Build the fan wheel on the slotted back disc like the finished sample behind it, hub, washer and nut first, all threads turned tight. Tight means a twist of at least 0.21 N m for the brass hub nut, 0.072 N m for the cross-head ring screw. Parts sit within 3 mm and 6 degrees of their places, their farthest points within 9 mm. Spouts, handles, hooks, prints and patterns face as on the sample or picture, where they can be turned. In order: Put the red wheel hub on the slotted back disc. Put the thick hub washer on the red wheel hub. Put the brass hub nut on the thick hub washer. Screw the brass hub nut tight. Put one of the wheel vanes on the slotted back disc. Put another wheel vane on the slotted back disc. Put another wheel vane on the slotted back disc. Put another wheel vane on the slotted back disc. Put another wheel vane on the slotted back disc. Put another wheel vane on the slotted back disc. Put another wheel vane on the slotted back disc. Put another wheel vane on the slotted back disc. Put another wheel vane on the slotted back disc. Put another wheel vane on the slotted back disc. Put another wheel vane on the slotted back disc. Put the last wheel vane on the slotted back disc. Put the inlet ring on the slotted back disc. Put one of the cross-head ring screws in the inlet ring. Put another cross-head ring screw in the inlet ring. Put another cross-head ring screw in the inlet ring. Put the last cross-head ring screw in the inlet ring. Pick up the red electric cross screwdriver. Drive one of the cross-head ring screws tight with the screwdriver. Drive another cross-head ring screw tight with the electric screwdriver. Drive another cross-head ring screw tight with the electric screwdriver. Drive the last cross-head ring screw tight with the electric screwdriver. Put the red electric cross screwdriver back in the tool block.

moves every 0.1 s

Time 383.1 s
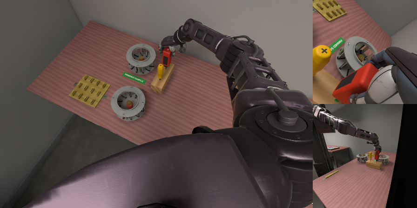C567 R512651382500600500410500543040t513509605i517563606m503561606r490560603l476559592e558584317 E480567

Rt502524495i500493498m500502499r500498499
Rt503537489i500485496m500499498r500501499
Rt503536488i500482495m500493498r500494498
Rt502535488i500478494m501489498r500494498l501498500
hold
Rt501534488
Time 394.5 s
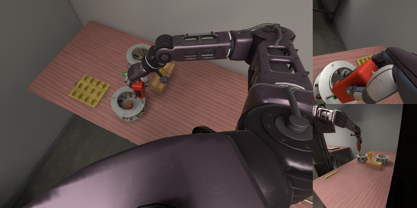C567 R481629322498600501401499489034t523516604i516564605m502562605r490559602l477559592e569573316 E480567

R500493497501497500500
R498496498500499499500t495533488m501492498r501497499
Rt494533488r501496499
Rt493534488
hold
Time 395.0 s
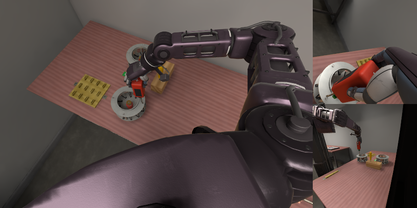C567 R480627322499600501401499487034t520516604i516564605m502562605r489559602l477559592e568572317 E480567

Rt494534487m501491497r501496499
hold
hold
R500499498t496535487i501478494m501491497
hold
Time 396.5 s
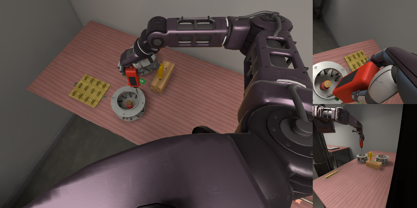C567 R475619331499600501400499506036t512515604i518563605m503564605r489562603l477559592e563569321 E480567

R483504522501519500500
R483504523500519500500
R483504522500518500500
R484503521500517500500
R487502514501513500500
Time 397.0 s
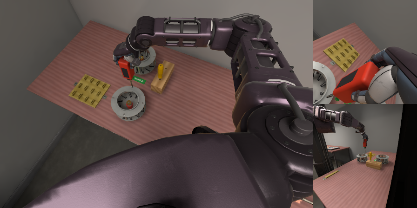C567 R467621342499600501407499536036t512515604i518563605m503564605r489562603l477559592e555572323 E480567

R492501509501509500500
hold
hold
R499498499
hold
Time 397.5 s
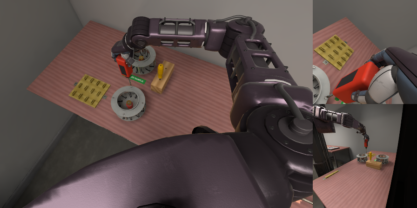C567 R465622345499600501410499543036t512515604i518563605m503564605r489562603l477559592e552573323 E480567

hold
R499504500
R499509501
R499511501
R499507500
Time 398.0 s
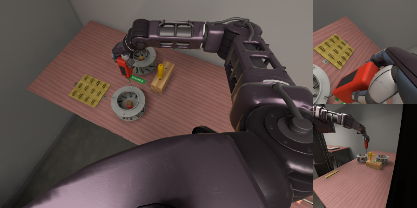C567 R465625346499600501410499543036t512515604i518563605m503564605r489562603l477559592e552575323 E480567

R499504498
R499502498
R499502498
R500502499t502535488i499480495r502493498
R500502498
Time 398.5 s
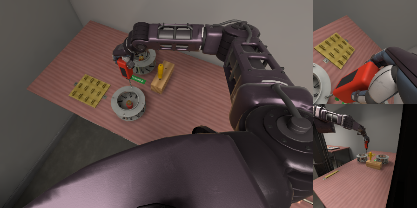C567 R465627346499600501410499543036t512515604i517563605m503564605r489562603l477559592e552576322 E480567

R499501498
R499500498
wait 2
R500501499
R500503499500501500500
R500504499
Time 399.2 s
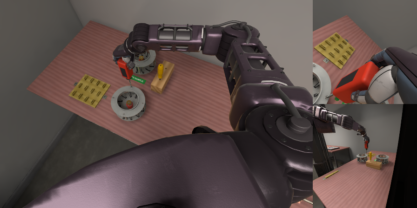C567 R465628346499600502410498543036t512514604i517563605m503563605r490563602l477559592e551576322 E480567

R499505499
hold
R500505499500501500500
hold
R501506499t502535487r501494499
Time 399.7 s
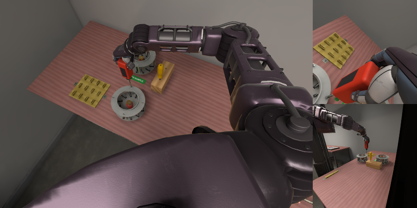C567 R465628347499600502410498544036t512514604i517563605m503563605r490563602l477559592e551577322 E480567

R499506498500501499500
hold
hold
R501506500499501500500
R501506500
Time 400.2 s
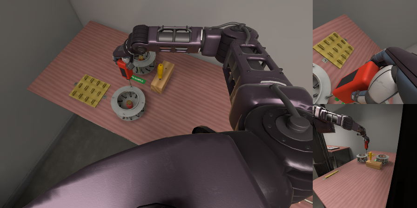C567 R465628346499600502411498545036t512515604i517563605m503563605r490563602l477559592e551577322 E480567

hold
R499506498500501499500
hold
R499506499499501499500
R501506500499501500500
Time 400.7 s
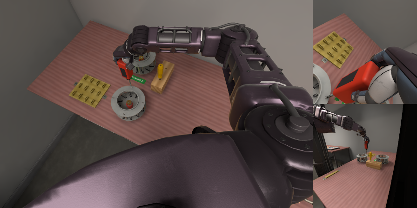C567 R465629346499600502411498546036t512515604i517563605m503563605r490563602l477559592e551577322 E480567

hold
R501506499500501500500
R499506498500501499500
hold
R498506500499501499500
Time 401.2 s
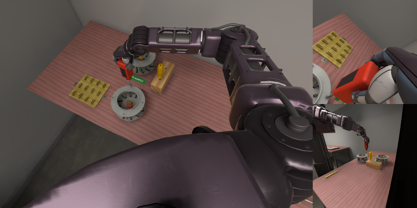C567 R465629346499600502412498548036t512515604i517563605m503563605r490563602l477559592e551578322 E480567

hold
hold
R501506498500501500500
hold
hold
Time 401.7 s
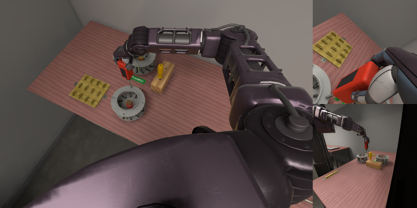C567 R465629346499600502413498549036t512515604i517563605m503563605r490563602l477559592e551578322 E480567

R499505501499501499500t503535487
R499506501
R499506499500502499500
hold
hold
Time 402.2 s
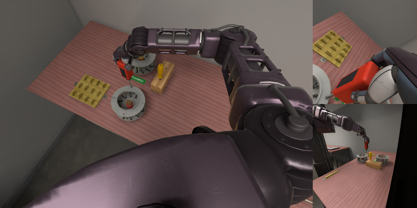C567 R465629346499600502414498550036t512515604i517563605m503563605r490563602l477559592e551578322 E480567

R501506500499501500500
hold
hold
hold
R500506499500502499500
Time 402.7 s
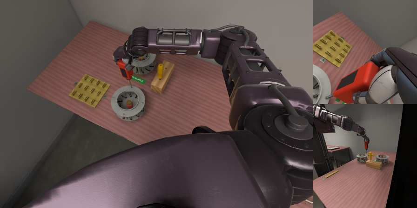C567 R465629346499600502414498550036t509514604i517562605m503564605r490564603l477559592e551579322 E480567

Rt508535488r500493498
hold
R499499501500500500500t515537488i499484495r500493498
Rt518537488i499486496
Rt522538487r500493499
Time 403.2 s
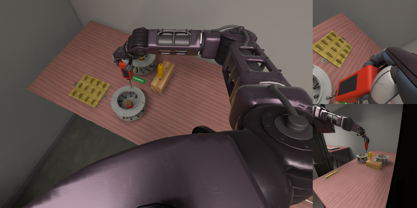C567 R464629346498600503413497549035t500513603i518558605m505564605r490565602l477559592e551579322 E480567

hold
Rt524539486
R500500500500493499500
R499500500500475498500t525539486m498489497
R500500501500463499500e496480508
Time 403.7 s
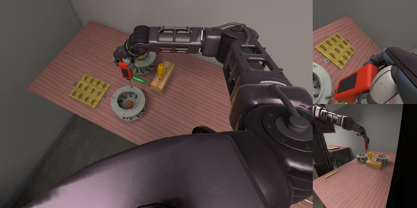C567 R465629346499600502407498536036t507513604i518560605m504564605r490564602l477559592e551576322 E480567

R499499500500469500500i498484495r500494499
R498498497501480500500t515537486i499481495r500495499
R498498496501488500500t509535486i499479494
R499498497501490500500
R499497499500492500500t504534487i499477494r501497500
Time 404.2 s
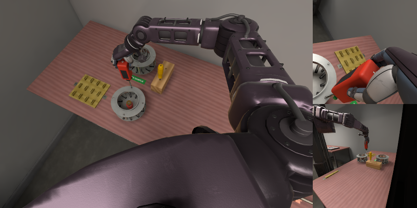C567 R465629346499600502400499499035t521516604i517564605m503563605r489559601l477559592e549573324 E480567

R499496499500492500500t502534488
R499496499500492500500t500534488m500491497
R499495497501493500500t498533488r501497499
R499493497501496500500
R500493499500498500500t495533488i501476493
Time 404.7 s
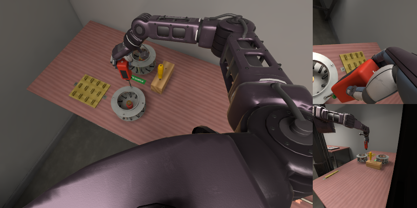C567 R464628345498600503401499487034t523517604i516565606m502562605r489558602l477559592e548573324 E480567

R501496500
Rt493533488
hold
R499499498
Rt495534487m501490497
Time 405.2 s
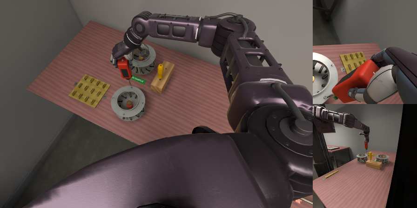C567 R465627346498600502401499486035t518516605i517564605m502563605r489559602l477559592e548573324 E480567

R499494498
R499488498
R495480494501502500500t497535487i500478494e501487504
R489476490500504500500e498484505
R483479486500509500500
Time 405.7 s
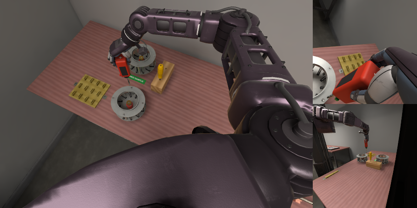C567 R463622344499600502401499488036t513515604i518563605m503563605r489561602l477559592e548569325 E480567

R478488483500514500500
R476498480501518500500
R474502479501519500500
R474504480500519500500
R475504481500519500500
